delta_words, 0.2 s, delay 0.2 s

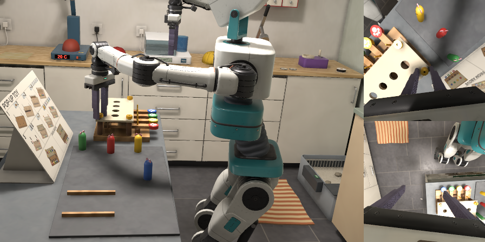R -17 382 1982, 0 100 0, -10 0 -99, 128. L -284 583 1595, 0 100 0, -48 0 -88, 35. Base. Camera 693, 2 35 94, 100 -7 0

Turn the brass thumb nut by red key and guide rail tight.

R right 0 L right 1 up 1 ccw 55 B500500500
